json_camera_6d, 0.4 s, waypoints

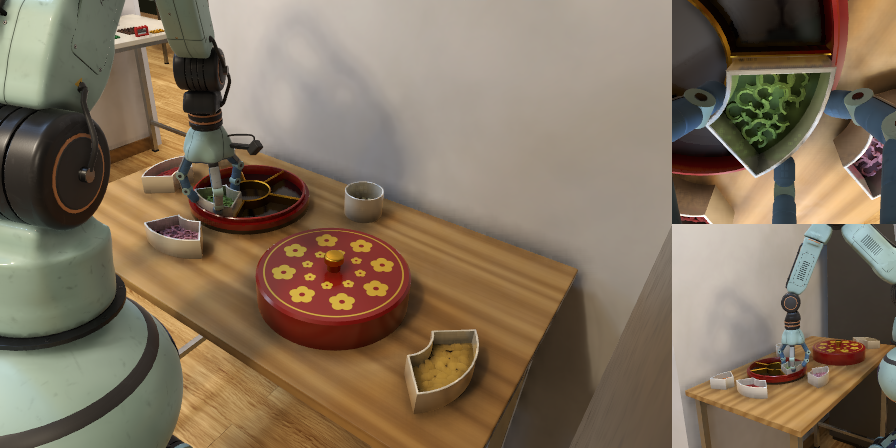R -240 -52 998, -3 85 53, -62 40 -68, 70, tips 0 -52 147, 33 19 146, -33 20 146. Base. Camera 556, 3 -84 -54
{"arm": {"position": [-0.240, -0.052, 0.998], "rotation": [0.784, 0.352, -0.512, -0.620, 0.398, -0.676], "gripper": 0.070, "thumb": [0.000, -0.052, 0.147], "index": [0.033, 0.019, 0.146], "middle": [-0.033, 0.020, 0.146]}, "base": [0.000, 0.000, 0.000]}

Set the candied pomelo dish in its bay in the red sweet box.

{"arm": {"position": [-0.240, -0.054, 0.997], "rotation": [0.783, 0.352, -0.512, -0.621, 0.399, -0.675], "gripper": 0.101, "thumb": [0.000, -0.069, 0.147], "index": [0.053, 0.031, 0.147], "middle": [-0.053, 0.031, 0.146]}, "base": [0.000, 0.000, 0.000]}
